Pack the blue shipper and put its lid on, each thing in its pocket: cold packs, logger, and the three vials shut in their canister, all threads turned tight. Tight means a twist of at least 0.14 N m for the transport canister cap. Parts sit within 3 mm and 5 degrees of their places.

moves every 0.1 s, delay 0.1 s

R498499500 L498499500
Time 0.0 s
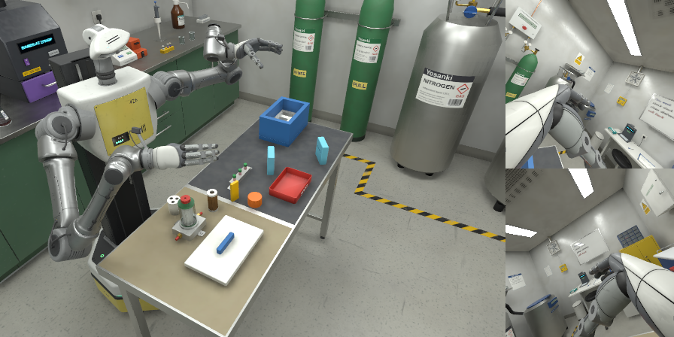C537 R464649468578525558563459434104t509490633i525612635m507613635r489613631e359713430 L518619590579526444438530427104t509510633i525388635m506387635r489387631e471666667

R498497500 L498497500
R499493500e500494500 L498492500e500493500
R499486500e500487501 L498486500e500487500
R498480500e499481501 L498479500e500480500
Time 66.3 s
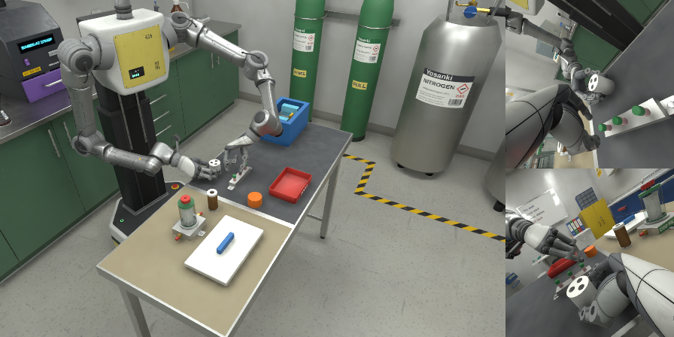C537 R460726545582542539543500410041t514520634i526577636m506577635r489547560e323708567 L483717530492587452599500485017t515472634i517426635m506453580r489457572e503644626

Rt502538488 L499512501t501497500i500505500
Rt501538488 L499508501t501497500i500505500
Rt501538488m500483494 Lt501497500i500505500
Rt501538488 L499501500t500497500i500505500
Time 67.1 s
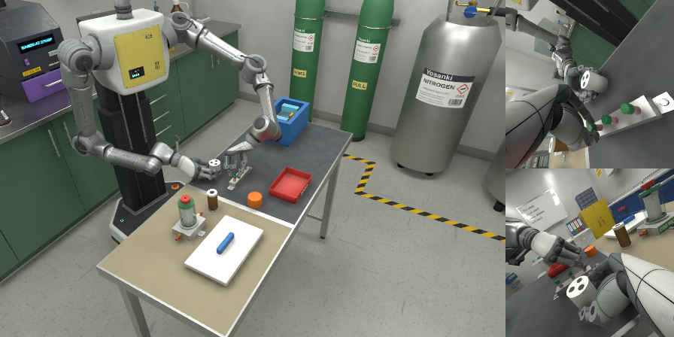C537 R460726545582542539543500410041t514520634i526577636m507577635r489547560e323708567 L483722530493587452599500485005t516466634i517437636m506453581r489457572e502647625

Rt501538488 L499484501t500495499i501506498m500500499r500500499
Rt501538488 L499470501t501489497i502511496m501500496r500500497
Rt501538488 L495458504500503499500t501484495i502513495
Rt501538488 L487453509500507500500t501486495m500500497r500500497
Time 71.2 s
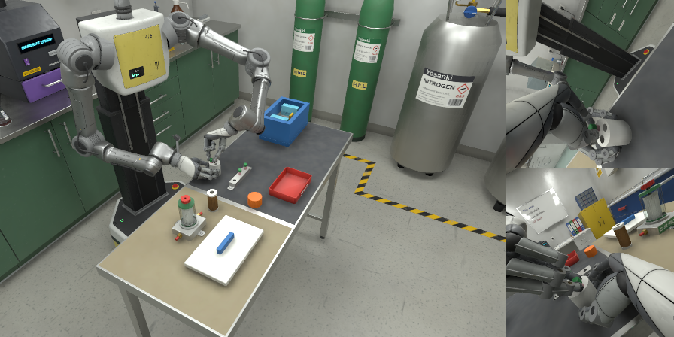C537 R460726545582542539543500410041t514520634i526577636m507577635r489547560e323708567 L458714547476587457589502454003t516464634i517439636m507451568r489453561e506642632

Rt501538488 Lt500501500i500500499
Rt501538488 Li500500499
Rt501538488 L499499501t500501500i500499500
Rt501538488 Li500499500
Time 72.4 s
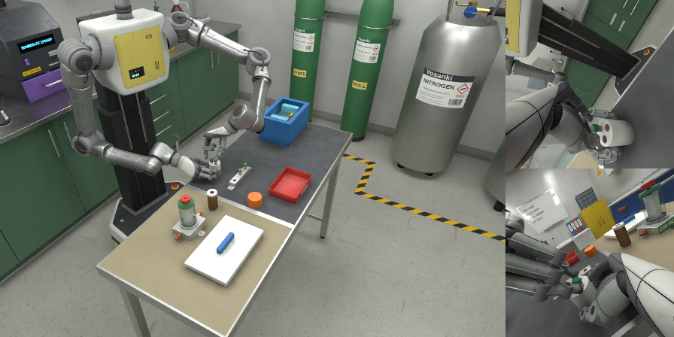C537 R460726545582542539543500410041t514520634i526577636m507577635r489547560e323708567 L458710547476587457589502454017t515473634i516426636m507454577r489457571e507640633

Rt501538488 L514479497500494500500m500500502
Rt501538488 L528485493500490499500m499499502
Rt501538488 L541491489500488499500i500499500
Rt501538488 L548499487500487499500m500499502
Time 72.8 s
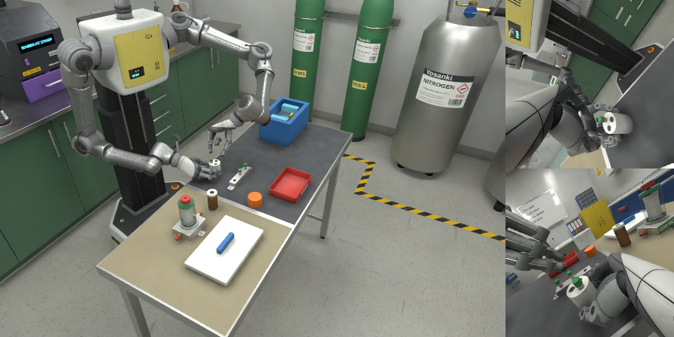C537 R460726545582542539543500410041t514520634i526577636m507577635r489547560e323708567 L469703544482587454594501465022t514476634i516423636m507454579r489457571e509636636

Rt501538488 L550506487500487499500
Rt501538488 L540513490500488499500
Rt501538488 L527517494500490499500
Rt501538488 L513519497500493499500
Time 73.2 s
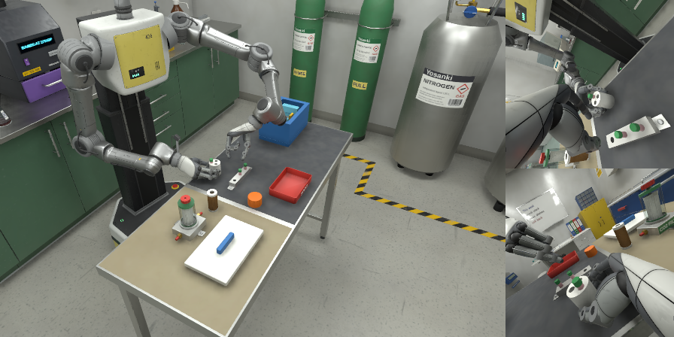C537 R460726545582542539543500410041t514520634i526577636m507577635r489547560e323708567 L487708540490587452598501481022t514476634i516422636m507453580r489457571e508638636

Rt501538488 L504519499
Rt501538488 L499513500
Rt501538488
Rt501538488
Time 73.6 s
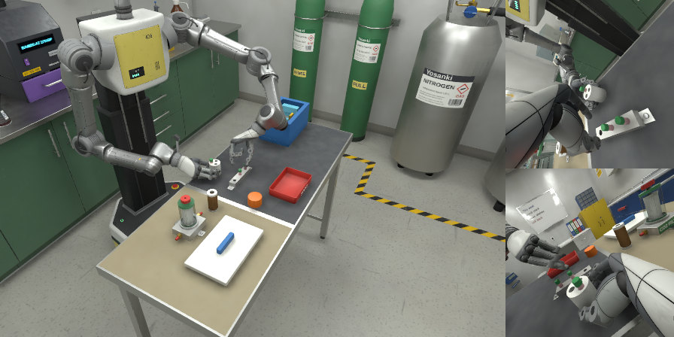C537 R460726545582542539543500410041t514520634i526577636m507577635r489547560e323708567 L488714539492587452599500484022t514476634i516422636m507453580r489457571e507642635

Rt501538488
Rt501538488 Lt500498500i500502500
Rt501538488 L499504501t501495500i500505500
Rt501538488 L499510501t501494500i500506500
Rt501538488 L499515501t501495500i500506500
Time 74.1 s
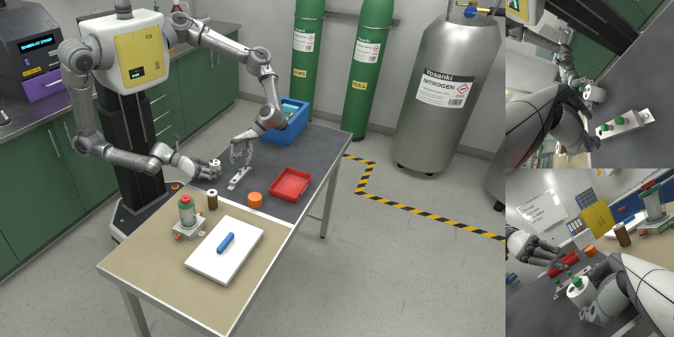C537 R460726545582542539543500410041t514520634i526577636m507577635r489547560e323708567 L488715540492587452599500484018t515473634i517425636m507453580r489457571e506643635

Rt501538488 L499515500500500499500t501496500i500506500
Rt501538488 L499512500t501496500i500506500
Rt501538488 L499508500t500496500i500506500
Rt501538488 L499504500t501496500i501506500
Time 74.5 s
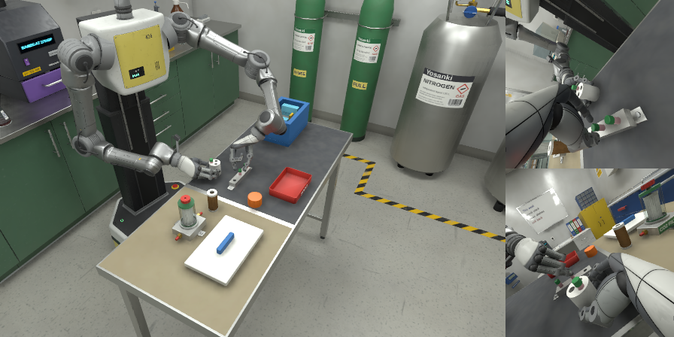C537 R460726545582542539543500410041t514520634i526577636m507577635r489547560e323708567 L488721540493588452599500484008t516468634i517432636m507453580r489457571e505646634

Rt501538488 Lt501496500i501506500
Rt501538488 Lt501496500i501507500
Rt501538488 Lt500498500i500504499
Rt501538488 L499498501t501493498i501508497m500500498r500500499
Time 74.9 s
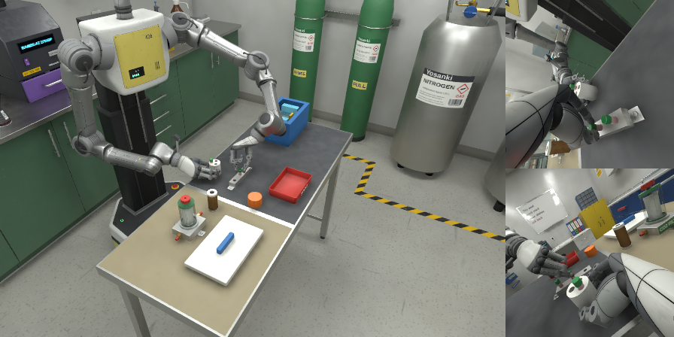C537 R460726545582542539543500410041t514520634i526577636m507577635r489547560e323708567 L488722540493588452599500484003t516465635i517437637m507453580r489457571e505646634

Rt501538488 L499488501t501487496i502513495m500500496r500500497
Rt501538488 L499475500t501485494i502514494
Rt501538488m499483495 L495461502500503500500t502484495i503516494m500500497r500500497
Rt501538488 L489453504500506500500t502485495m500500497r500500497
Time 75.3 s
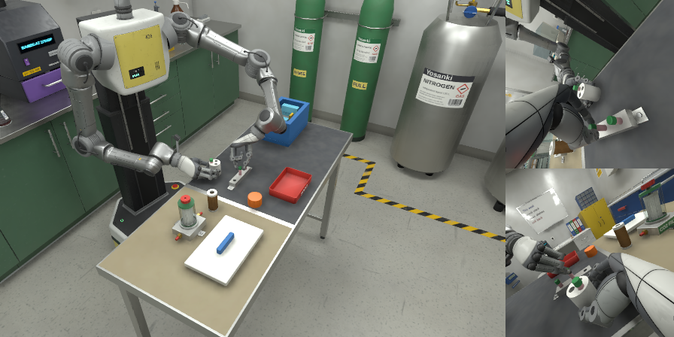C537 R460726545582542539543500410041t514520634i526577636m507577635r489547560e323708567 L488715540493587452599499484002t516464634i517439636m507453577r489457568e507641636

Rt501538488 L477455510500510500500t501485496m500500497r500500497
Rt501538488 L465462514500513500500t501485496m500500497r500500497
Rt501538488 L456475518500515500500t501485496m500500497r500499497
Rt501538488 L453487519500515500500t502485495m500500497r500499497
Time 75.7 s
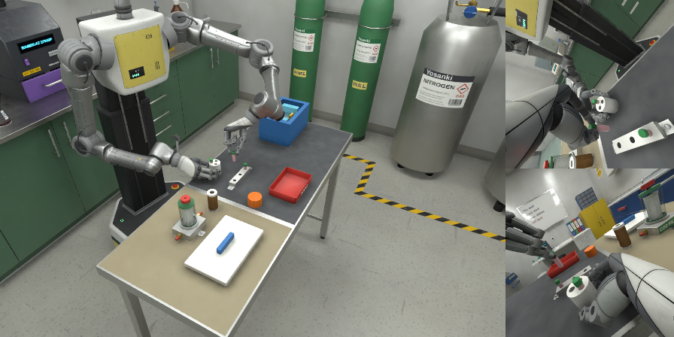C537 R460726545582542539543500410041t514520634i526577636m506577636r489547560e323708567 L477698544487587453595498469002t516463634i518438636m507453573r489457565e510631638

Rt501538488 L462502516500513500500t502485495m500500497r500499497
Rt501538488 L475512511501511501500t502485495m500500497r500499498
Rt501538488 L487519506501507501500t502485495m500499498
Rt501538488 L494521502t502485495m500499498r499498499
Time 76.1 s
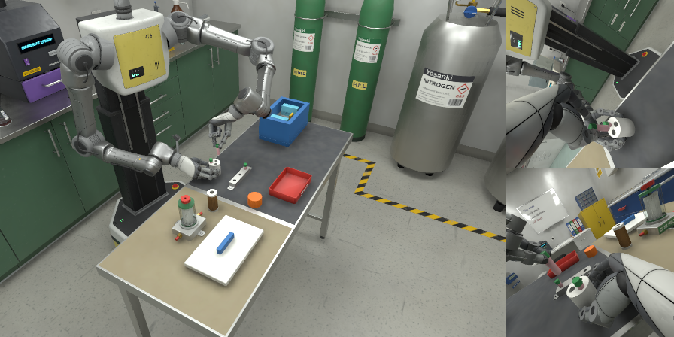C537 R460726545582542539543500410041t514520634i526577636m506577636r489547560e323708567 L464700550479587456589498454001t516463634i518438636m507453569r489455561e509634637

Rt501538488 L498514500t502485495
Rt501538488 L499506501t502485495
Rt501538488 L499500501t502485495
Rt501538488 Lt502485495
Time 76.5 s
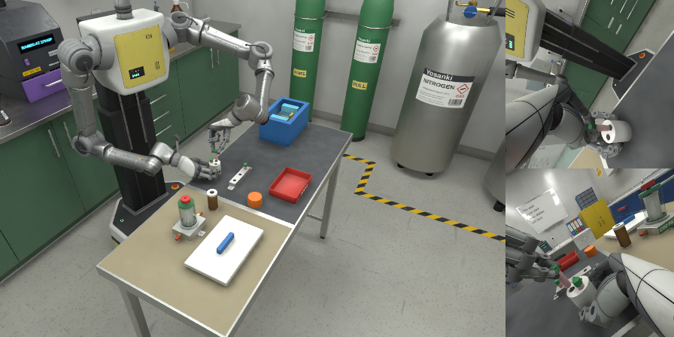C537 R460726545582542539543500410041t514520634i526577636m506577636r489547560e323708567 L463705550478587457588499453002t516463634i518438636m507452568r488453560e509636636

Rt501538488 Lt502485495
Rt501538488 L499500500500500501500t502485495
Rt501538488 L499500500500500502500t502485495
Rt501538488 L499500500499500503500
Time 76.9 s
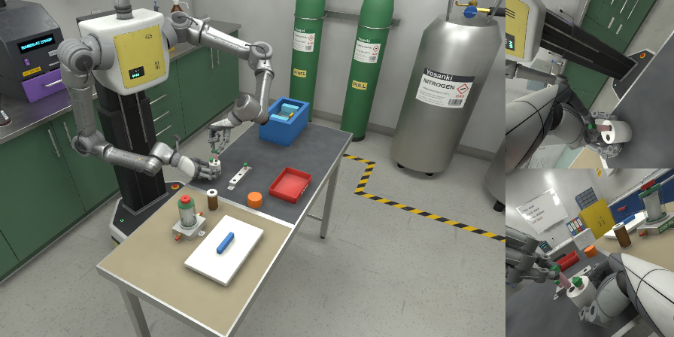C537 R460726545582542539543500410041t514520634i526577636m506577636r489547560e323708567 L463705550477587457588500453002t516463634i518438636m507452568r488453560e508637636

Rt501538488 L500500500499500503500
Rt501538488 L500502500
Rt501538488 L499503500
Rt501538488m500483494 L499504500
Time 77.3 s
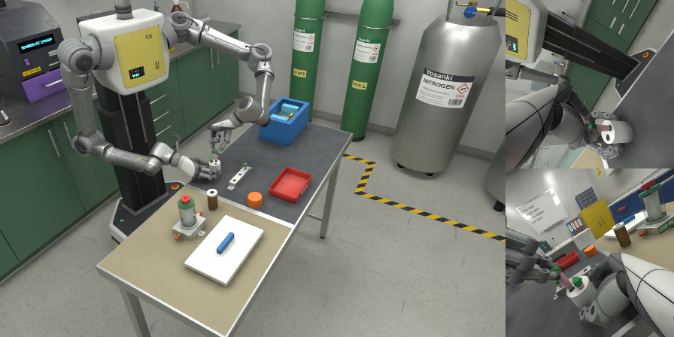C537 R460726545582542539543500410041t514520634i526577636m506577636r489547560e323708567 L463706550474586456588502453002t516463634i518438636m507452568r488453560e508638637

Rt501538488 L499504500
Rt501538488 L499505500
Rt501538488 L499505500
Rt501538488 L499505501
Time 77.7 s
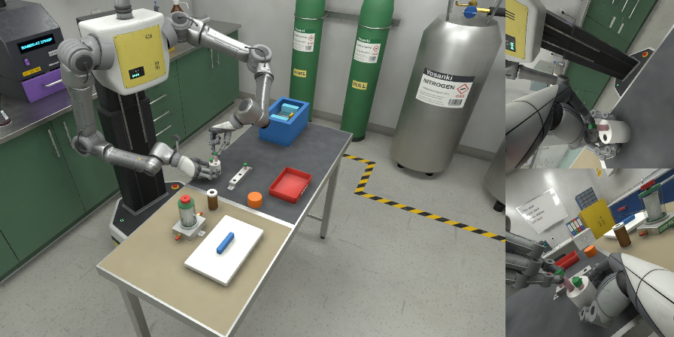C537 R460726545582542539543500410041t514520634i526577636m507577636r489547560e323708567 L463708550474586456588502453002t516463634i518438636m507452568r488453560e508640636

Rt501538488 L499504501
Rt501538488 L499504500
Rt501538488 L499504500
Rt501538488 L499505500
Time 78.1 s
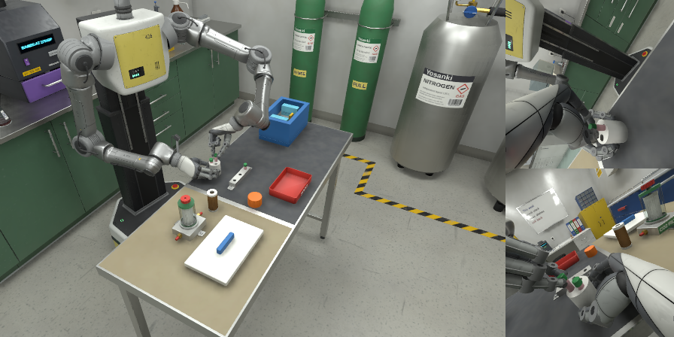C537 R460726545582542539543500410041t514520634i526577636m507577636r489547560e323708567 L463710550474586456588502453002t516463634i518438636m507452568r488453560e507641636

Rt501538488 L499505501
Rt501538488 L499505501
Rt501538488 L499504501
Rt501538488 L499504500
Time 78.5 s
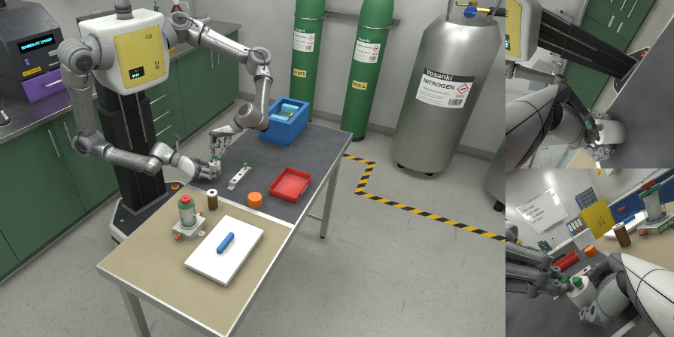C537 R460726545582542539543500410041t514520634i526577636m507577636r489547560e323708567 L463712550474586456588502453002t516463634i518438636m507452568r488453560e507642636

Rt501538488 L499504500
Rt501538488 L499503501
Rt501538488 L499501501
Rt501538488
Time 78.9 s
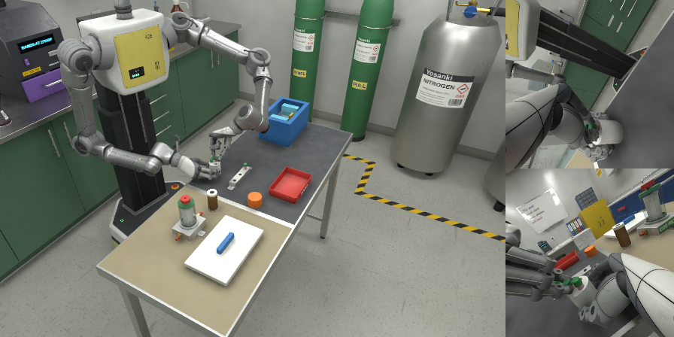C537 R460726545582542539543500410041t514520634i526577636m507577636r489547560e323708567 L463714550475586456588502453002t516463634i518438636m507452568r488453560e506643636

Rt501538488
Rt501538488 Lt502487496i501513495
Rt501538488 Lt501495499i500506499
Rt501538488i498482495 L499499500t500501500i501500500
Rt501538488 Li501500500
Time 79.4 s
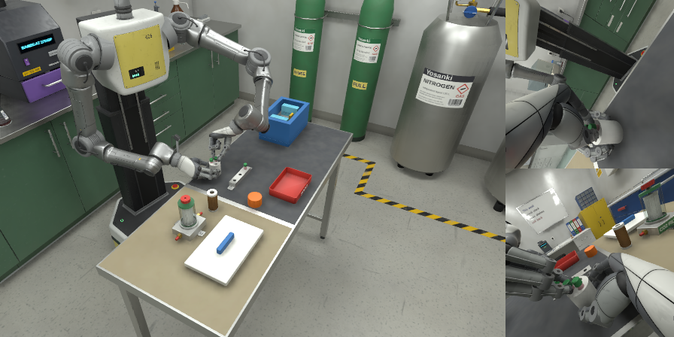C537 R460726545582542539543500410041t514520634i526577636m507577636r489547560e323708567 L463714550475586456588502453003t516464634i517437636m507452568r488453560e506643636

Rt501538488 L499499500i501499500
Rt501538488 Lt500501500
Rt501538488 Lt500502500i500498500
Rt501538488 Lt499506500i499493499m500500502r500501502
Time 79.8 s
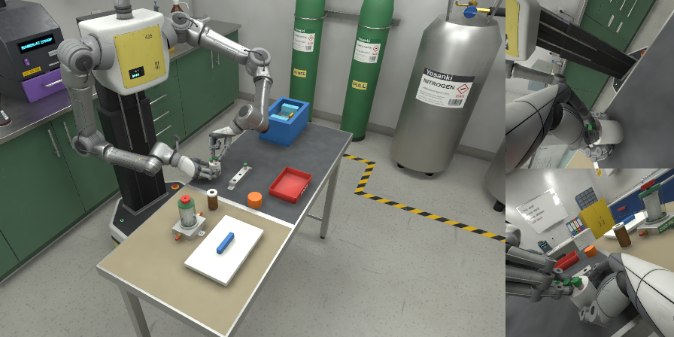C537 R460726545582542539543500410041t514520634i526577636m507577636r489547560e323708567 L463714550475586456588502453006t516466634i518436636m507452568r488453560e506643636

Rt501538488 Lt499507500i498491499m500501505r501502506
Rt501538488 Lt499504500i498494499r501503507
Rt501538488m498482494 Lt500499500i499500500m500501507r500502507
Rt502538488 L499491500t500501500i500498500m499500505r500501505e502493499
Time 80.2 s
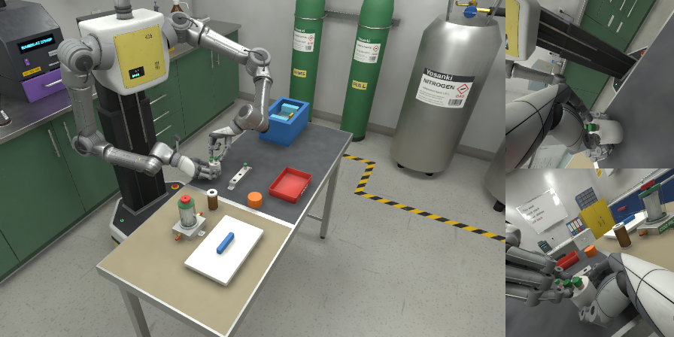C537 R460726545582542539543500410041t514520634i526577636m507577636r489547560e323708567 L463714550475586456588502453014t515471634i516428635m507453573r489456568e506643636

Rt502538488 L499480501500499500500t499504500i500495500m499499504e505486501
R499500500t502538488 L506475501500492500500t499506500i500494500m500500502r500500502
Rt502538488m500483494 L514478501500483499500m500500502
Rt501538488 L526485501501475499500m500500502
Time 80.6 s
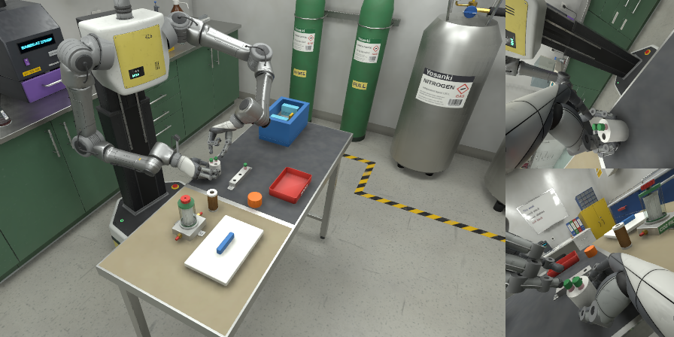C537 R460726545582542539543500410041t514520634i526577636m506577636r489547560e323708567 L466705550481586453593501464022t514476634i517423635m507453578r489457571e509637641

Rt501538488 L537491501501470500500m500500502
Rt501538488 L543497500500468500500
Rt501538488 L545503499500468499500m500500501
Rt501538488 L539510500500470499500
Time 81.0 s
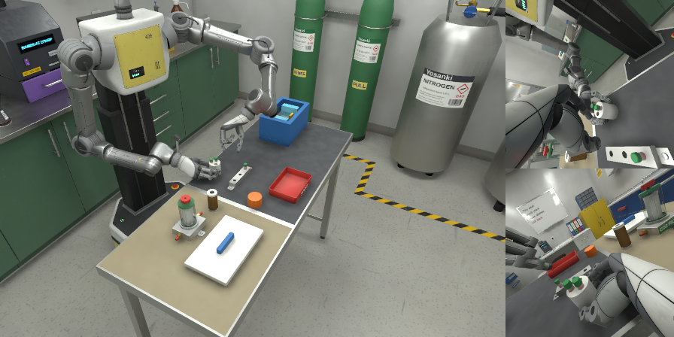C537 R460726545582542539543500410041t514520634i526577636m507577636r489547560e323708567 L484704550503587451600501507022t514476634i517422636m507453580r489457571e511634653

Rt501538488 L530516500500473499500
Rt501538488 L517519500500481499500
Rt501538488 L506520500500490499500
Rt501538488 L500515500
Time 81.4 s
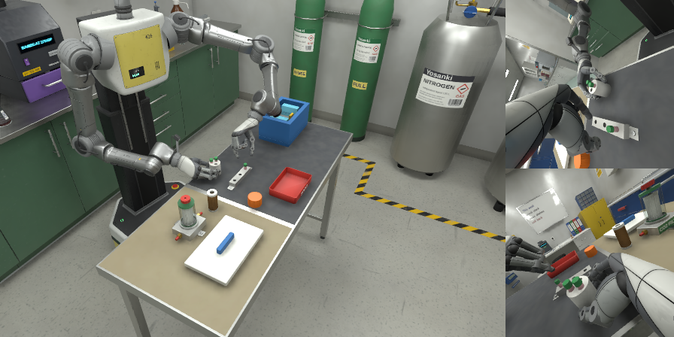C537 R460726545582542539543500410041t514520634i526577636m507577636r489547560e323708567 L493712550516588455594500534023t514477634i517422636m507453580r489457571e510637658

Rt501538488 L499507500
Rt501538488
Rt501538488
Rt501538488 Lt500499500
Rt501538488 L499503499500499500500t501495500i500504500
Rt501538488 L499509499t501494500i500505500
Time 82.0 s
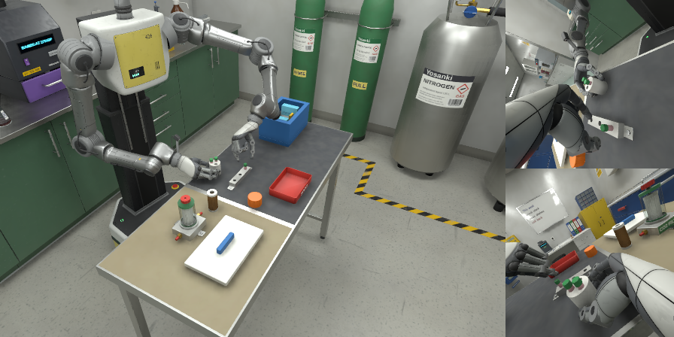C537 R460726545582542539543500410041t514520634i526577636m507577636r489547560e323708567 L493714550517587455594500535022t514476634i517422636m507453580r489457571e510638658

Rt501538488 L499514499t501495500i500505500
Rt501538488 L499515499t501495500i500505500
Rt501538488 L498513500t501496500i500505500
Rt501538488 L499509501t501496500i500505500
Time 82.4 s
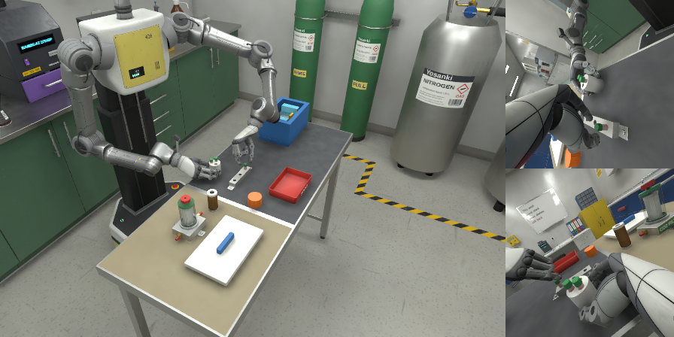C537 R460726545582542539543500410041t514520634i526577636m507577636r489547560e323708567 L493720549517588455593500536012t515469634i517429636m507453580r489457571e508643657

Rt501538488 L499505500t501496500i500506500
Rt501538488 Lt501496500i500506500
Rt501538488 L498500500t501496500i501506500
Rt501538488 Lt501496500i501506500
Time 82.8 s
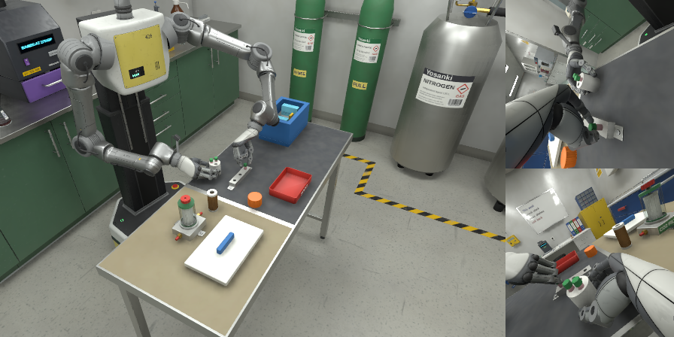C537 R460726545582542539543500410041t514520634i526577636m507577636r489547560e323708567 L493722549517587455593500536004t516464634i517435636m507453580r489457571e508644656

Rt501538488 Lt500497499i500504499
Rt501538488 Lt501492497i501509496m500500498r500500498
Rt502538488 L499496500t501486495i502513494m500500496r500500497
Rt502538488 L499483500t501485495i502514495r500500497
